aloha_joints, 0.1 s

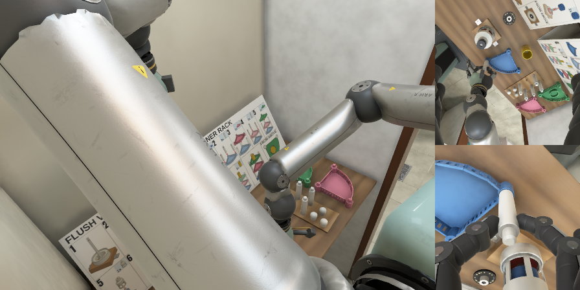R joints 72 11 -108 94 -68 -19 27, 400 0 102, -1 3 -100, -82 57 3, 12, tips 0 -15 143, 23 77 145, 0 15 145, -23 77 145. L joints 136 15 -134 80 -71 48 -63, 597 173 537, -1 0 -100, 88 -47 -1, 126, tips 0 76 145, 23 -74 147, 0 -74 147, -23 -74 147. Torso joints 916. Base. Camera 80 309 916, 68 -36 -64, -55 -83 -12
[2.369, 0.268, -2.336, 1.389, -1.247, 0.839, -1.105, 1.00, 0.000, 0.076, 0.145, 0.023, -0.074, 0.147, 0.000, -0.074, 0.147, -0.023, -0.074, 0.147, 1.249, 0.192, -1.889, 1.639, -1.185, -0.324, 0.464, 0.10, 0.000, -0.015, 0.143, 0.023, 0.077, 0.145, 0.000, 0.015, 0.145, -0.023, 0.077, 0.145, 0.916, 0.000, 0.000, 0.000]

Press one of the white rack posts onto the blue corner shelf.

[2.365, 0.260, -2.343, 1.373, -1.247, 0.848, -1.115, 1.00, 0.000, 0.076, 0.145, 0.023, -0.074, 0.147, 0.000, -0.074, 0.147, -0.023, -0.074, 0.147, 1.231, 0.185, -1.903, 1.608, -1.165, -0.327, 0.441, 0.00, 0.000, 0.010, 0.131, 0.023, 0.078, 0.145, 0.000, -0.025, 0.121, -0.023, 0.078, 0.145, 0.915, 0.000, 0.000, 0.000]
